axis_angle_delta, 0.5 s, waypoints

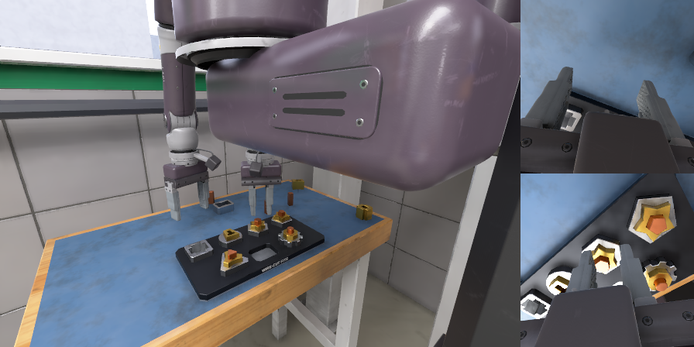R 315 4 868, 0 0 -100, -50 -87 0, 30. L 418 152 871, 0 0 -100, 27 -96 0, 74. Base. Camera -139 320 1134, 79 -54 -29, -57 -82 -1

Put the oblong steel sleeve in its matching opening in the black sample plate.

right position: 8.5 -14.0 0.4; rotation: -0.05 0.03 -1.00 6.4; gripper: 6.0
left position: 7.0 -12.0 -1.2; rotation: -0.02 -0.02 -1.00 14.1
base: 0.0 0.0 0.0
